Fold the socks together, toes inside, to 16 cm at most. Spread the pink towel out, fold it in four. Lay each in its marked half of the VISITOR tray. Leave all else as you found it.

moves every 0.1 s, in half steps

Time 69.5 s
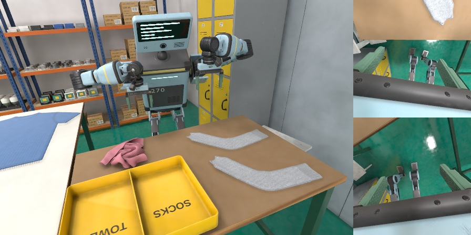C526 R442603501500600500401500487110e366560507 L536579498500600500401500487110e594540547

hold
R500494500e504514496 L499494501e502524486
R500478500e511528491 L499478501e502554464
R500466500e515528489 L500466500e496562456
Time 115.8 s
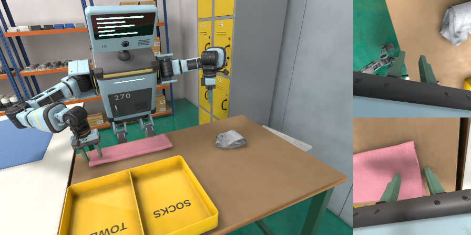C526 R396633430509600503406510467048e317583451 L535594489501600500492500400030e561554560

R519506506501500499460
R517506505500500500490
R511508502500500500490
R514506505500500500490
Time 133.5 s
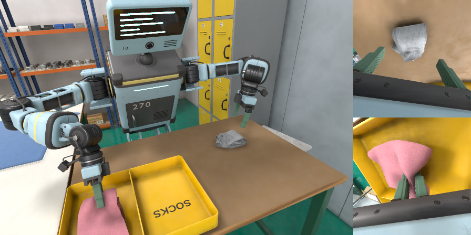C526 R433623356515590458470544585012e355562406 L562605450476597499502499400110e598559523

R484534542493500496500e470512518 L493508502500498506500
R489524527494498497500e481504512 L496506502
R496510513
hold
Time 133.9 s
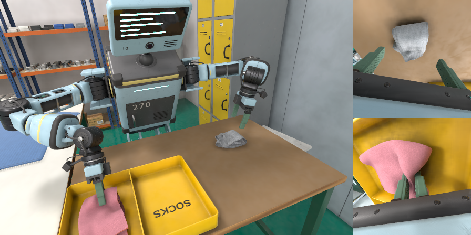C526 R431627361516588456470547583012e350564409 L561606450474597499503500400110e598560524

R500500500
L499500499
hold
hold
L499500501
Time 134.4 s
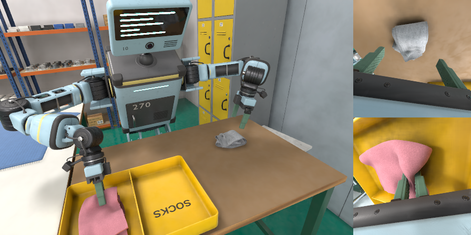C526 R431628361516588456470547583012e350564409 L561606450474597499502500400110e598559524

R497500500
hold
hold
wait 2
R501498499500500500537
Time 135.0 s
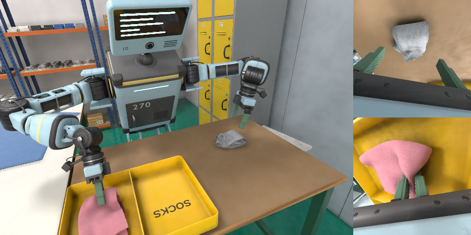C526 R431628361516588456470547583012e350564409 L561606450474597499502500400110e598559524

hold
hold
hold
hold
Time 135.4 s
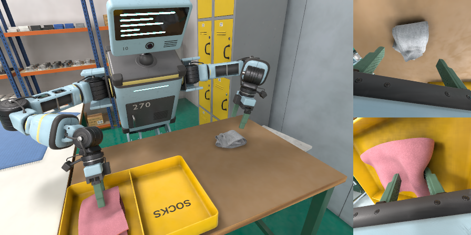C526 R431627361516588456470547583049e350564409 L561606450475597499502500400110e598559524

hold
R499494504 L497512500
R498484509 L493534502
R494468516 L486560504
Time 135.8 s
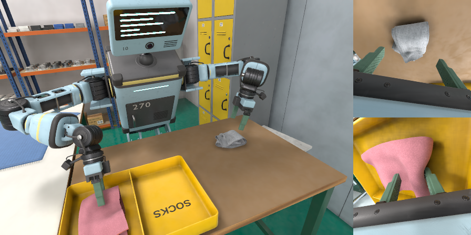C526 R430626362516588456470547583049e349563409 L560609450475597499502500400110e598560524

R490450523501500501500 L478586504
R483434531509494505500 L476592503
R474426538522486512500 L479580502
R465422541536480519500 L486558501500500500500e501506490
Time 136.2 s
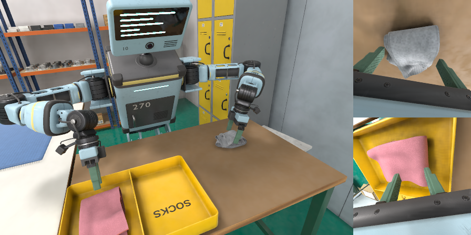C526 R427613368514592463464540585049e345559412 L555627451474597499503500400110e598565522

R457418545548472527500 L490540502
R461426543548470525500e521458492 L496522499
R470442533539476519500
R483466519523486513500
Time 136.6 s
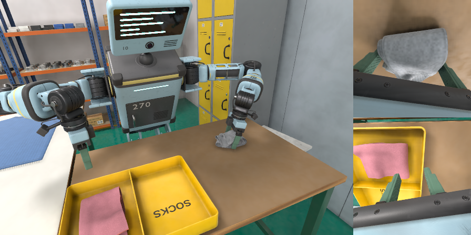C526 R419598377503600495444505583049e348551412 L554632451474597500503500400110e598565521

R493486507
L500502500500500500460
R500500500501500501500 L500502500499500501460
L499500499499500501460
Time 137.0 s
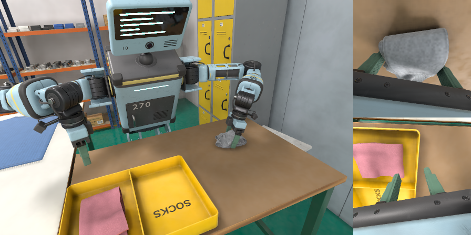C526 R418596378500600500442500582049e349550411 L554632451474597500502501400091e598565521

L500500497497500500460
L500502497499500499490
L501502499499500499490
L501502499500500500490
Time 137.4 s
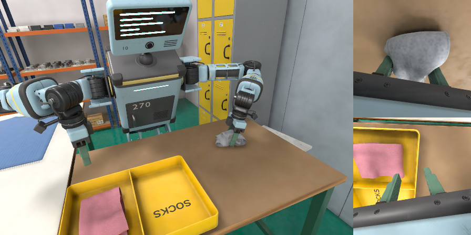C526 R418596378500600500442500582049e349550411 L554632451475597499502500400056e598565521

L500500500500500500490
L500500500500500500490
L500500500500500500490
L500500500500500500490
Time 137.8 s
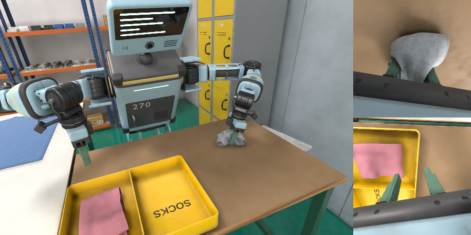C526 R418596378500600500442500582049e349550411 L554632451474597500502500400037e598565521

L500500500500500500490
L500500500500500500490
L500500500500500500490
L500502500500500500490
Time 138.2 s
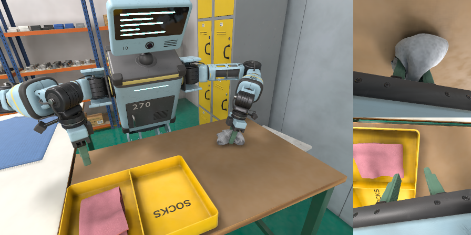C526 R418596378500600500442500582049e349550411 L554632451474597500502500400021e598565521

L500502500500500500490
L500502500500500500490
L500502500500500500491
L500502500500500500492
L500502500500500500492
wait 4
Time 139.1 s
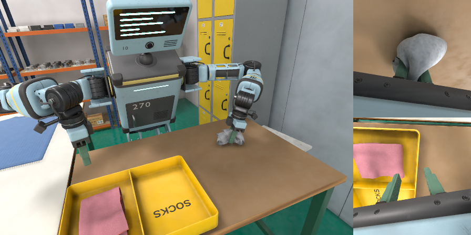C526 R418596378500600500442500582049e349550411 L554632451474597499503500400016e598565521

L500484500
L500464500
L497438497
L489420488
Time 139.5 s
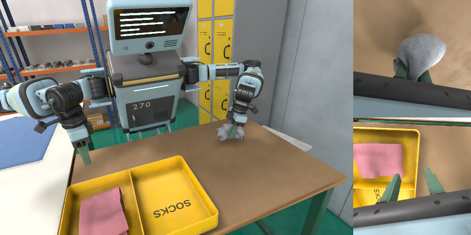C526 R418596378500600500442500582049e349550411 L554623451475597499503500400016e598564521

L470426465500500500500
L448444442
L431460421e486474396
L420468409499500501500e474472382
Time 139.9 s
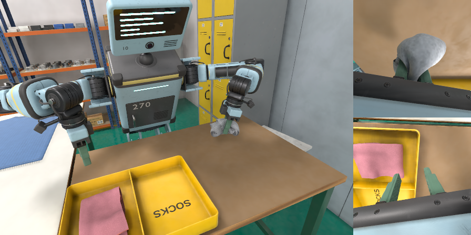C526 R418596378500600500442500582049e349550411 L542611437475597500503501400016e596559507

L415472404e464476381
L413474405e453480382
L413476405e443482387
L413480405e434482391
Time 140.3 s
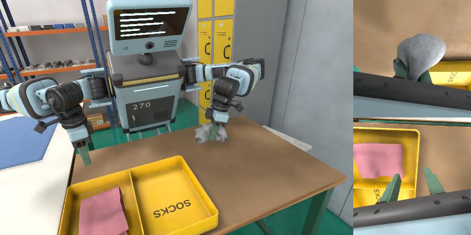C526 R418596378500600500442500582049e349550411 L523606417474597500503501400016e586554481

L413490405e428492397
L415500404e422498405
L416512405e412506410
L416514405e404510416
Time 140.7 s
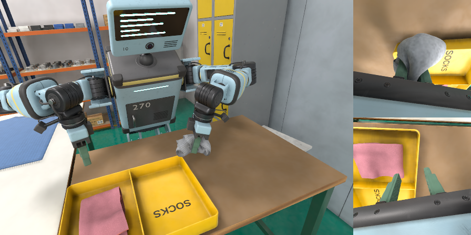C526 R418596378500600500442500582049e349550411 L505606397474597500503501400016e569553460

L415516404e396512424
L416518405e386512432
L423524412
L435530425
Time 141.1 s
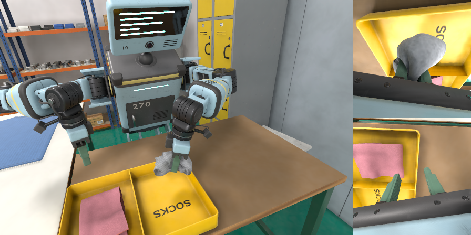C526 R418596378500600500442500582049e349550411 L487610377474597500503501400016e544556445

L456546450
L480560474
L498570490
L503570497
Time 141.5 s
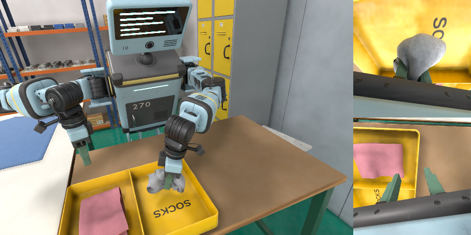C526 R418596378500600500442500582049e349550411 L483623372474597499503500400016e532563441

L503556500
L500536500
L501518499
hold
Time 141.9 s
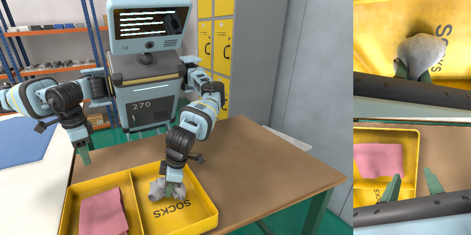C526 R418596378500600500442500582049e349550411 L483630372474597499503500400016e532568441

hold
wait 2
L501500501500500500540
L501500501500500500540
L500500500500500500540
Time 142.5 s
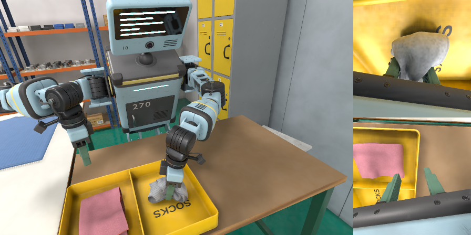C526 R418596378500600500442500582049e349550411 L483630372474597499503500400045e532568441

L500500500500500500540
L500500500500500500540
L500500500500500500534
hold
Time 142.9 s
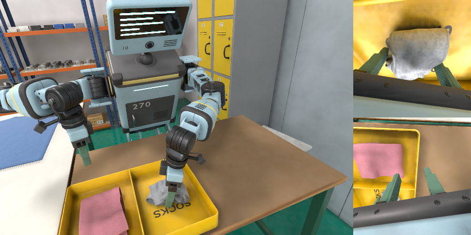C526 R418596378500600500442500582049e349550411 L483630372474597499503500400100e532568441

hold
L499492501
L499478501
L499456504
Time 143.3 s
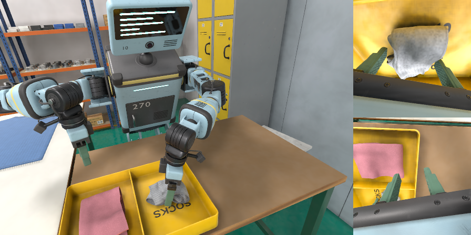C526 R418596378500600500442500582049e349550411 L483626372474597499503500400100e532567441

L498436509
L502424513
L510426522
L526436540
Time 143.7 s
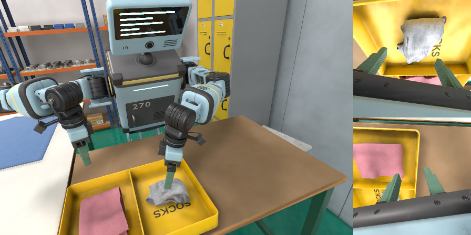C526 R418596378500600500442500582049e349550411 L484611376474597499503499400100e537559442

L547450561
L563460576
L572464584e605470560
L575466587e597474566
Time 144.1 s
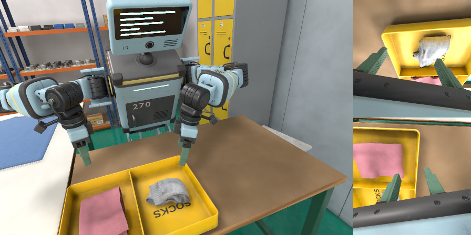C526 R418596378500600500442500582049e349550411 L498602393474597498503499400100e557552452

L574468588e590480571
L574470588e583486575
L572468587e575488578
L563472576e562488575
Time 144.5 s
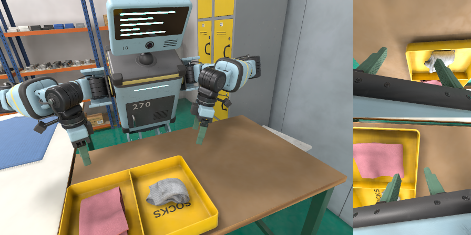C526 R418596378500600500442500582049e349550411 L513596412474597498503499400100e576548468

L547480556
L527486530
L511496512
hold
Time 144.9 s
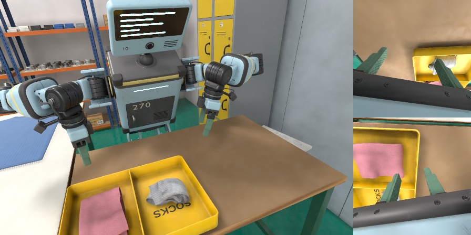C526 R418596378500600500442500582049e349550411 L518593417474597499503500400100e582548476

hold
hold
hold
hold
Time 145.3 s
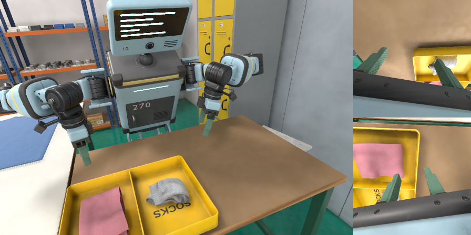C526 R418596378500600500442500582049e349550411 L518593417474597499503500400100e582548476

hold
hold
hold
hold
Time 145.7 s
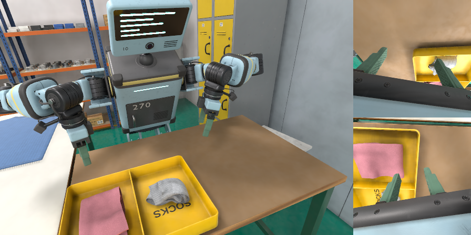C526 R418596378500600500442500582049e349550411 L518593417474597499503500400100e582548476

done
